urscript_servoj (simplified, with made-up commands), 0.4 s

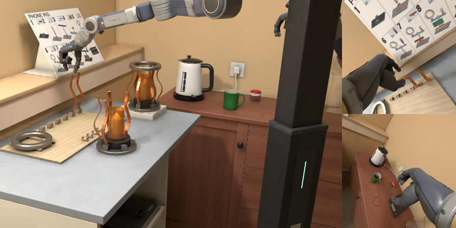R joints 90 45 -57 129 54 -91 9, 404 -337 382, 20 0 -98, 98 0 20, 46, tips 15 16 124, 23 77 125, 6 77 125, -10 41 66, -21 39 59. L joints 17 81 107 29 -97 -33 -6, 662 574 225, 5 4 -100, -73 -68 -6, 15, tips 15 -26 125, 15 -68 125, 6 -44 74, -10 -40 66, -22 -39 59. Torso joints 790. Base. Camera -1107 981 637, 84 -43 -32, -44 -90 4
right: servoj([1.5626, 0.7931, -0.9883, 2.2565, 0.9339, -1.5819, 0.1630])
right: rq_move(132)
right: set_thumb([0.015, 0.016, 0.124])
right: set_index([0.023, 0.077, 0.125])
right: set_middle([0.006, 0.077, 0.125])
right: set_ring([-0.010, 0.041, 0.066])
right: set_little([-0.021, 0.039, 0.059])
left: servoj([0.2961, 1.4221, 1.8761, 0.5138, -1.6902, -0.5839, -0.1039])
left: rq_move(216)
left: set_thumb([0.015, -0.026, 0.125])
left: set_index([0.015, -0.068, 0.125])
left: set_middle([0.006, -0.044, 0.074])
left: set_ring([-0.010, -0.040, 0.066])
left: set_little([-0.022, -0.039, 0.059])
set_torso([0.790])
set_base([0.000, 0.000, 0.0000])

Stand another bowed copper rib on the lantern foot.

left: servoj([0.2915, 1.4177, 1.8785, 0.5209, -1.6831, -0.5778, -0.1105])
left: rq_move(220)
left: set_thumb([0.015, -0.030, 0.125])
left: set_index([0.015, -0.066, 0.125])
set_base([0.000, 0.000, -0.0003])
